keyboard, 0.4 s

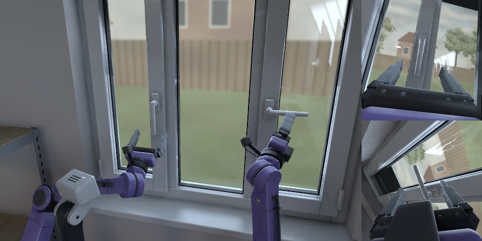R 327 323 870, 50 -40 77, -6 87 49, 94. L -116 391 995, 24 -50 83, 96 0 -28, 94. Camera 728, 0 32 95, 100 1 0

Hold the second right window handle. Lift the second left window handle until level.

R> d15 r14 w22 i4 e5 l5 x32 L> d2 r8 w25 x28
